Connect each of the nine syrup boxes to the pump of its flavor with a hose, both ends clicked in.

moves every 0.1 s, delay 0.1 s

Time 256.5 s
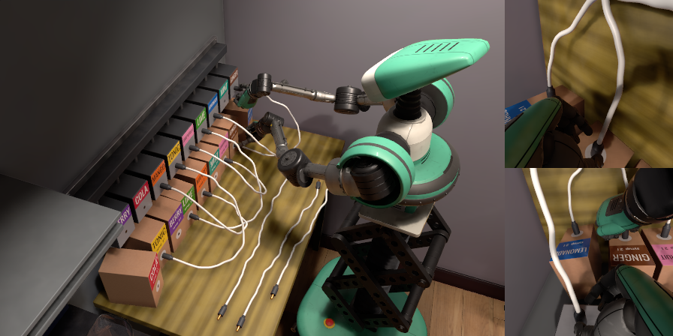C543 R489750632455513588493598482016t515525624i515569625m506544574r490540566l479539560e588741601 L489800610420560498468455417016t515475624i515431625m507457574r490460566l479461560e534744511

hold
hold
hold
R502494490498500501500 L508490499
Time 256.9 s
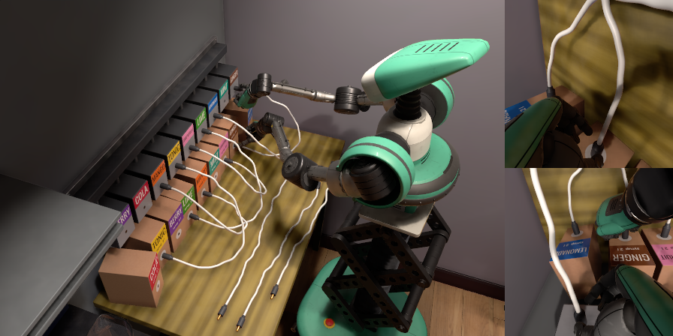C543 R489750632455513588493598482016t515525624i515569625m506544574r490540566l479539560e588742601 L489800610420560498468455417016t515475624i515431625m507457574r490460566l479461560e537747512

R503487480496500502500 L516481498e489498492
R503478478492500503500 L521478495e484496488
R503473485490500504500 L521481490501499500500e482495486
R505470495488500505500e499488507 L524485488e485497486
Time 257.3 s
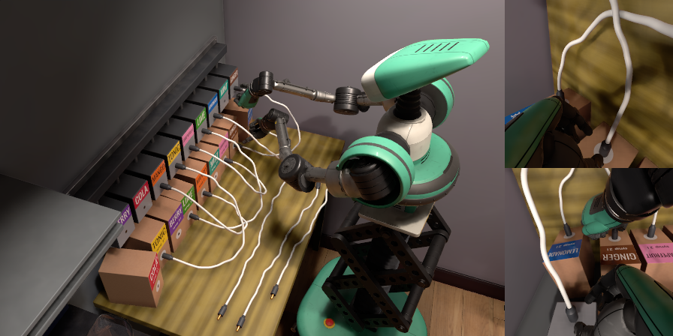C543 R489746626454517587491597476016t515525624i515569625m506544574r490540566l479539560e587741600 L494795609420559498468455417016t515475624i515431625m507457574r490460566l479461560e534747509

R507469502486500505500e501486510 L527486488500498499500e490500489
R509465508484500506500 L531486488500497499500e495504491
R509464508483500506500 L534484487
R509467507486500505500 L531485487501498500500
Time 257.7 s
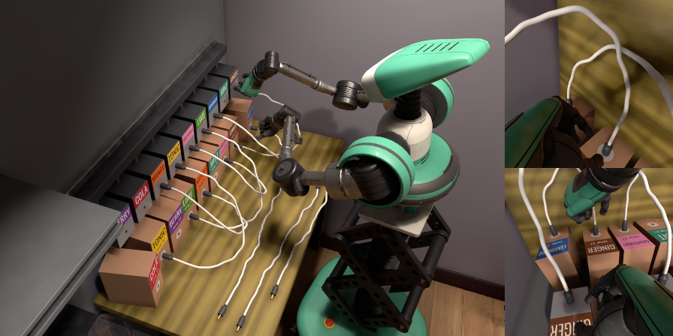C543 R492734625452530582484589458016t515525624i515569625m506544574r490540566l479539560e587737603 L505789604420560497470456416016t515475624i515431625m507457574r490460566l479461560e529747504

R507475505490500504500 L527484488501498500500
R506483503494501503500 L525479486
R506489500495502502500 L525470484501499499500
R508496496494502502500 L519459481502499499500
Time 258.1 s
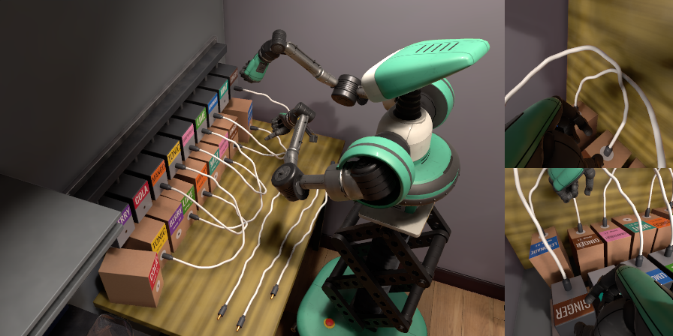C543 R495724627450540577479580445016t515525624i515569625m506544574r490540566l479539560e586733605 L516782599420560496471457415016t515475624i515431625m507457574r490460566l479461560e528749501

R510501493493502503500 L509450478503499499500
R511506491492503504500 L497447474504498498500
R511508489491504504500 L488449472504498498500
R511511487491504504500 L480454469504496498500
